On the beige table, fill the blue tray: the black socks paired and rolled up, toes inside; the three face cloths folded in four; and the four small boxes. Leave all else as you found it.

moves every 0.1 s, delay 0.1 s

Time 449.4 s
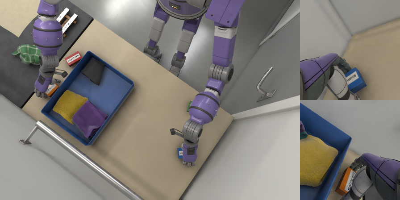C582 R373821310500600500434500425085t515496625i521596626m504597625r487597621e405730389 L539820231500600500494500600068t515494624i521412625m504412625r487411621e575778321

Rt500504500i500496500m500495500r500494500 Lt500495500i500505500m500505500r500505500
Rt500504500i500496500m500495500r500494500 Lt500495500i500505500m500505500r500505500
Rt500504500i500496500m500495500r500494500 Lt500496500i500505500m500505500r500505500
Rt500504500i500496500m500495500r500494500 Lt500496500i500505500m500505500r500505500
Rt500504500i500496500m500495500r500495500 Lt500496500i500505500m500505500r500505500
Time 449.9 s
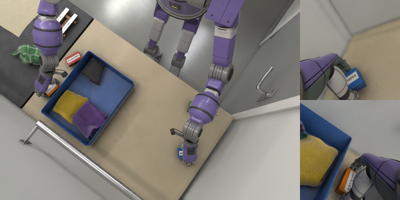C582 R373821310500600500434500425073t515502625i521590625m504590625r487589621e405730389 L539820231500600500494500600054t515487624i521419625m504418626r487418621e575778321

Rt500504500i500496500m500495500r500495500 Lt500496500i500505500m500505500r500505500
Rt500499500i500495500m500499500r500501500 Lt500501500i499500500m500502500r500505500
Rt500501500i501500500r500499500 Lt500496500i500501500r500505500
Rt500507500i500499500m500499499 Lt500491499i500503499m500501499r500501500
Rt500511500i500498500m500498499 Li500504499m500502499r500501500
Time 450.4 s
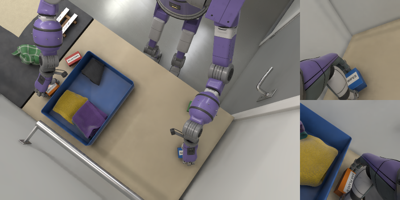C582 R373821310500600500434500425068t515503624i521586625m504586626r487585621e405730389 L539820231500600500494500600048t515486624i521423625m504423626r487425622e575778321

Ri500496500 Lt500490499i500505499m500503499r500502500
Ri500495500m500496500
Rr500498500
hold
Lr501503499
R500498500 L500499501
R500489500 L500493501500501500500
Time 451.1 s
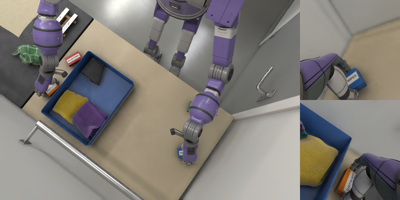C582 R373821310500600500434500425066t516505624i521586625m504585625r487584621e405730389 L539820231500600500494500600046t516485624i521424625m504424625r487425622e575778321

R500477501 L499485501
R500466501 L498477502500502500500
R501460501 L498473503500503500500
R501457501e496479514 L497472504500503500500
R502457501501498500500e497480513 L495472505500504500500
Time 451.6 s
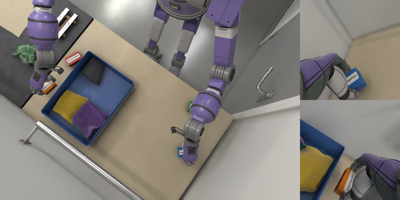C582 R373805311500600499434499425066t516505624i521586625m504585625r487584621e403724394 L538810232500600500498500600046t516485624i521424625m504424625r488425621e577777320

R507464502501493500500e498484515 L492474508500505500500
R512474502500487500500 L490478510500505500500
R513486502500485500500 L489485510501505500500
R514495501500484499500 L490490509501505500500
R515498500500484499500 L489491509500505500500
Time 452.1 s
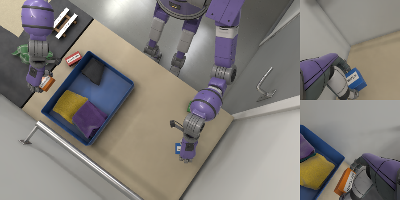C582 R378790312499600500449500414066t516505624i521586625m504585625r487584621e402717402 L534799236500600500507500600046t516485624i521424625m504424625r488425621e577775318

R515498501500484500500 L488492510500505500500
R515498501500484500500 L488493511500505500500
R514499501500483500500 L488493511500504500500
R515499502500483500500 L488493511501505500500
R515499502500484500500 L488493510501505500500
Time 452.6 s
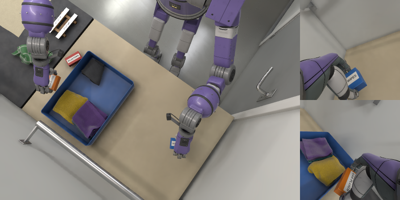C582 R386790312500600500478500402066t516505624i521586625m504585625r487584621e402718405 L527795242500600500515500599046t516485624i521424625m504424625r488425621e576776319

R515499501500484500500 L488493511500505500500
R515499501500483500500 L487495511500505500500
R514499501500484500500 L487496511500504500500
R514501501501484500500e500500497 L487496511500504500500
R515501501501483500500e500500496 L487496511500504500500
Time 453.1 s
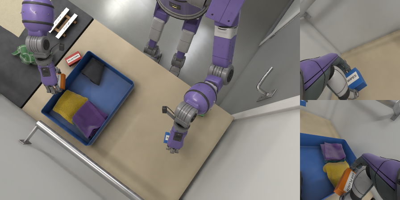C582 R394789313500600500508500400066t516505624i521586625m504585625r487584621e402719407 L521792248500600500524500597046t516485624i521424625m504424625r488425621e575776319

R515501501500484500500e500502497 L487497511500504500500
R515502501500484499500 L487497512500504500500
R514502501500484499500 L487498512500504500500
R514502501500483500500 L487499511500504500500e498499501
R515502501500483500500 L487500511501504500500
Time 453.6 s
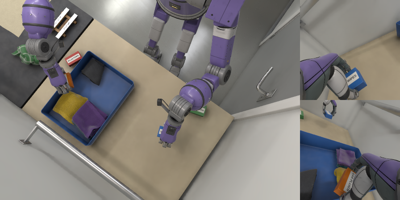C582 R401790313500600500535500406066t516505624i521586625m504585625r487584621e402720404 L514790254500600500531500595046t516485624i521424625m504424625r488425621e572778320

R515502501500484500500 L487499512501504500500t498491499m501502500r500502500
R515503501500484500500t498509500r501498500 L486500513500505500500
R515502501500484500500 L486499512500504500500
R514502501500484500500 L487499511500504501500
R514504501500484500500 L486499511500504501500
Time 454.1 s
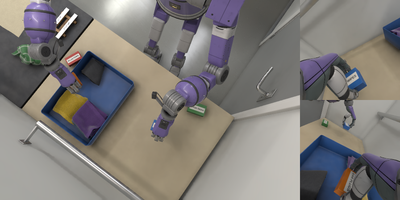C582 R410791314500600500564500424066t515505624i521586625m504585625r488585621e402722400 L506790261500600500539500592046t515485624i521424625m504424625r488424622e570778321

R514506501500485500500 L484500513500504500500
R512514501501488500500 L479499518500505500500
R509523501501491500500t501509500 L473499523500507500500
R504531501500494500500e503511489 L468499526500508500500t500491499
R501534500e503512490 L467499526500507500500e485498499
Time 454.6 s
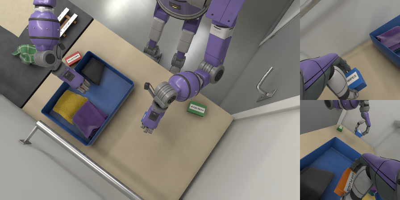C582 R417799314500600500580500440066t515505624i521586625m504585625r488585621e403726395 L495790270500600500548500588046t515485624i521424625m504424625r488424622e564779322

R500527500 L475500520500505500500e493494494
R500518500 L484500513500504500500e496495495
R500509500 L492500506
hold
R500500500
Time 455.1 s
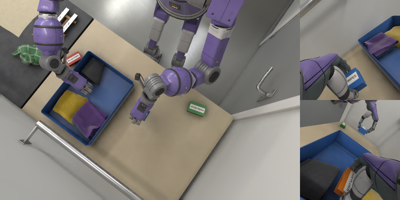C582 R417810314500600500581500441066t516505624i521586625m504585625r488584621e405731391 L485790278500600500555500584046t515485624i521424625m504424625r488424622e560778321

hold
Lt501491499
hold
R500501500
R500505500
R501510499
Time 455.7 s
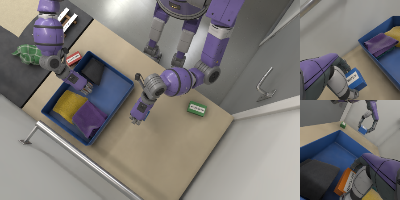C582 R417810314500600500581500441066t516505624i521586625m504585625r488584621e405731391 L485790278500600500555500584046t516485624i521424625m504424625r488425622e560778321

R501513499
R500515499
R501516499
R500513499
R500509500
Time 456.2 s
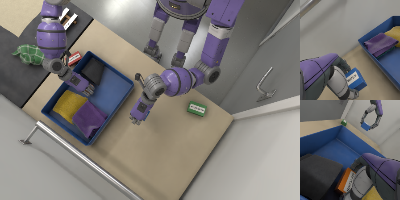C582 R417818314500600500581500441066t516505624i521586625m504585625r488584621e406735389 L485790278500600500554500584046t516485624i521424625m504424625r488425622e560778321

R500505500
R501502500
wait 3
Rt500505500i500498500m500498500r500499500
Rt500501500i500501500m500500501r500501500
Rt500499500m500501500
Rt500498500i500502500m500502500r500502500
Rt500498500i500502500m500503499r500503500
Rt500497500i500503500m500503500r500503500
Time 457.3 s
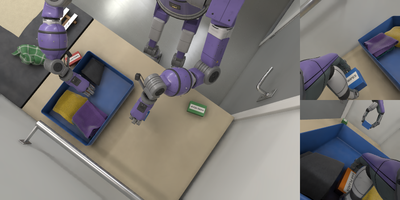C582 R417820314500600500581500441070t516503624i521587625m504587626r488586622e407737389 L485790278500600500554500584046t516485624i521424625m504424625r488425622e560778321

Rt500493500i500508500m500509500r500511500
Rt500495500
Rr500507500
Ri500502500
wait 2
R500488500 L497500503
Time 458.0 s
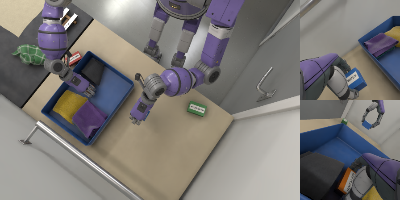C582 R417820314500600500581500441085t515497624i521596625m504596625r488597622e407737389 L485790278500600500554500584046t516485624i521424625m504424625r488425622e560778321

R500476500 L493500506500501500500e499496496
R499465500e494479508 L489499508500502500500e500493493
R500458500t500498500i500503500m500503500r500503500e494476510 L488500509e496494494
R500456502500502500500t500493499i500505500m500508500r500507500e494478513 L486500511500501500500e494495495
R498458504500506500500m500508500r500507500 L484500512500502500500e494493493
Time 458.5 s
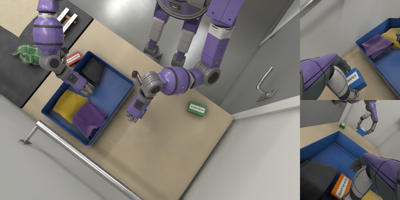C582 R417806314500600500581500441086t515496624i521597625m504597625r488597622e404729392 L481789281500600500556500583046t516485624i521424625m504424625r488425622e559776319

R495469507500511500500i500504499r500505500 L485499511e495490491
R494484510500514499500 L487500509e496491492
R494493512500516499500 L488500508e495494496
R494498512501517500500i500501500 L489500508501501501500
R493499512500518500500 L490499507
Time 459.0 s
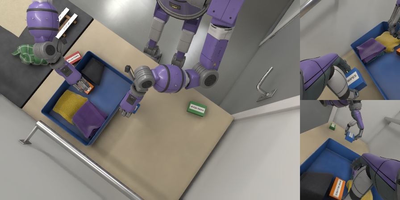C582 R415792318500600500567500426096t515490623i521603625m504604626r488605622e402722404 L473790287500600500557500582046t516485624i521424625m504424625r488425622e556772316

R494499512500517500500 L491500507
R494499512500517500500 L490500508
R493499511500517500500 L490500508
R493499512500517500500 L490500507
R494498512500516500500 L490500507
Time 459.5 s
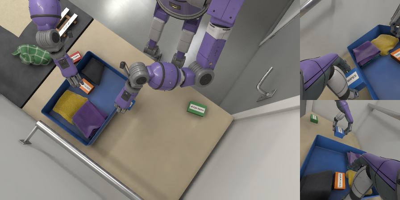C582 R411791324500600500540500408096t515490623i521604625m504604626r488605622e402720415 L468790291499600500558500581046t516485624i521424625m504424625r488425622e551772317

R494499512500517499500 L490500507499501500500
R494500512500517499500 L490500507
R494499511500517500500 L491501507
R495499511500517500500 L490501507
R495500511500517500500 L491500507
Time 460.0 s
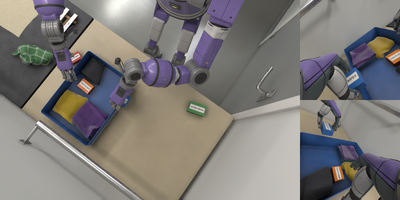C582 R408791331500600500509500400096t515490623i521604625m504604626r488605622e403721425 L462790294500600500559501581046t516485624i521424625m504424625r488425622e546772319

R495501511500517500500 L491500507
R496501510500517500500 L491501507
R496502510500517500500 L491501506
R496502509500516500500 L492501506
R496502509500517500500 L492501506
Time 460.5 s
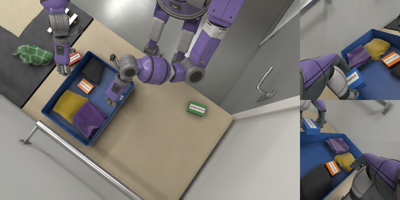C582 R405791336500600500477500403096t515490623i521604625m504604626r488605622e405721432 L457790298500600500559500581046t516485624i521424625m504424625r488425622e542772320

R496501510500517500500 L492501506
R496501510500517500500 L491501506
R496502510500517499500 L491501506e493495498
R496502510500517499500 L492502506e495493496
R496502510500517500500 L493502505e495494497
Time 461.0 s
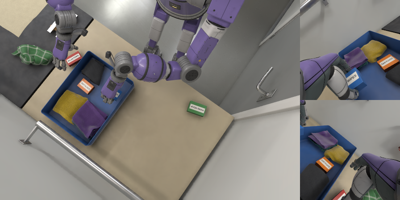C582 R403792342500600500448500415096t515490623i521604625m504604626r488605622e406722435 L453791301500600499559501581046t516485624i521424625m504424625r488425622e538771321

R496502509500517500500 L493502506e495495497
R496503510501517500500 L493503505e496495497
R496503510501517500500 L493505505e496495498
R496509509500516500500 L493508505e496494497
R497518508500514500500 L492515506e497494496
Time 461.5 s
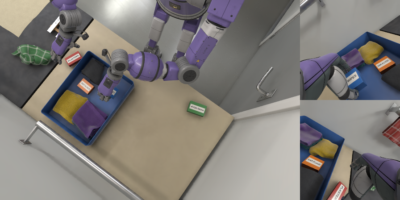C582 R401793346500600500426500433096t515490623i521604625m504604626r488605622e405722434 L449792304500600499559501581046t516485624i521424625m504424625r488425622e536768320

R498528506500509500500 L493527505t499491499i500504500m499502500r500503499e500497496
R499534502500504500500 L496536503501500500500e503498496
R500530501 L499533501e504501499
R500520500 L500522500e502503502
R500510500 L500511501
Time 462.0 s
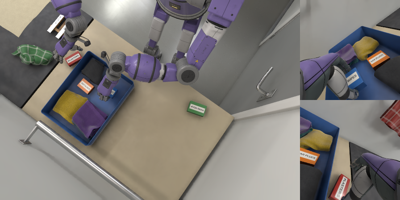C582 R400807349500600500415500447096t515490623i521604625m504604626r488605622e404724428 L446807306500600500559500581046t516485624i521424625m503424626r487425621e536766318

L500504501
R500500500 L500500500
hold
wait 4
R500499500
hold
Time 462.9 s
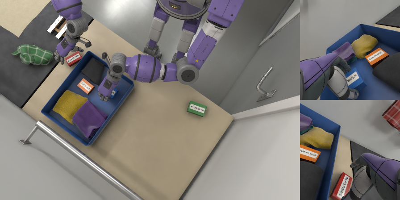C582 R400810349500600500415500447096t515490623i521604625m504604626r488605622e404725427 L446810306500600500559500581046t516485624i521424625m503424626r487425621e536767319

hold
hold
R500505500 L500504500
R500509500e498498492 L500508500
R500513499e498500489 L500512500
R499515499e499505490 L500513500
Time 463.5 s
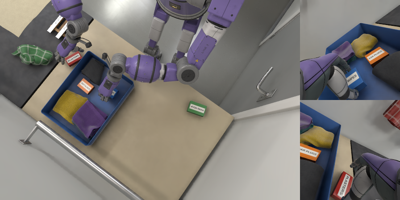C582 R400812350500600500415500447096t515490623i521604625m504604626r488605622e403724426 L446811306500600500559500581046t516485624i521424625m503424626r487425621e536768319

R500518500e499506492 L500515500
R500516500e500508492 L500515500
R500512500 L500511500t498491499
R501509500 L500507500
L500503501
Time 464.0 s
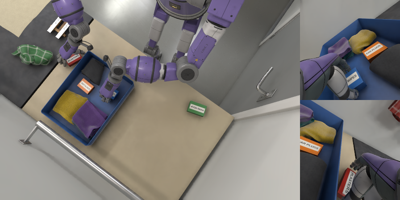C582 R400819349500600500415500447096t515490623i521604625m504604626r488605622e403727421 L446818306500600500559500581046t516485624i521424625m503424626r487425621e537770321

R500501500
hold
hold
Rt500507501i500495501m500498500r500498500 Lt499493499i500503500r500502500
Rt500509501i500493501m500496500r500496500 Lt500498500i500501500m500501500r500501500
Ri500494500m500496500r500496500 Lt500501500i500499500m500499500r500499500
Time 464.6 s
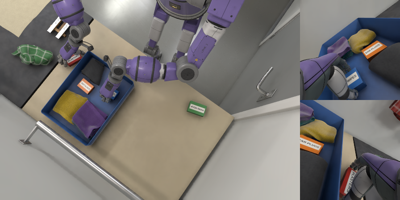C582 R400821349500600500415500447094t516493624i521601626m504604625r488604622e403727421 L446819306500600500559500581046t515485624i521424625m503424626r487425622e537770322

Rt499506500i500496500m500495500r500496500 Lt500501500i500499500m500498500r500499500
Rt499506500i500497500m500495500r500495500 Lt500502500i500498500m500498500r500498500
Rt500506500i500496500m500495500 Lt500502500i500497500m500497500r500497500
Rt500506500i500496500m500495500r500495500 Lt500505500i500494500m500493500r500493500
Rt500501500i500501500m500495500r500495500 Lt500507500i500491500m500491500r500490500
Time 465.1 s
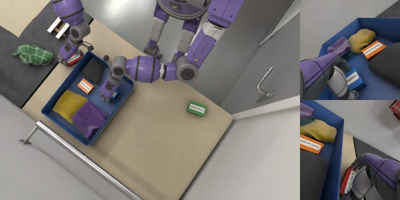C582 R400821349500600500415500447078t515502624i521595625m504596625r488597622e403727421 L446819306500600500559500581052t515488624i521421625m503421626r487422622e537770322

Rm500495500r500495500
Rt500506501i500497501m500500499r500495500 Lt500503500
Rt500512501i500494501r500499500 Lm501499499
Rt500513500i500494500m501500500
Rm500498501
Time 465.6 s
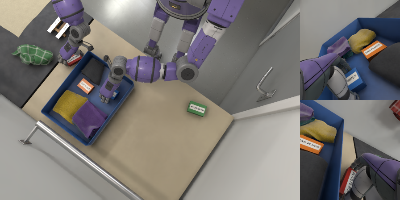C582 R400821349500600500415500447076t515503625i521594626m504595625r488594621e403727421 L446819306500600500559500581066t515494624i521413625m504413625r487413622e537770322

Rt500510500
Rm500497500
Ri500494501
hold
R500498500 L500499500
R500489500 L500490500
R500477500 L500478500
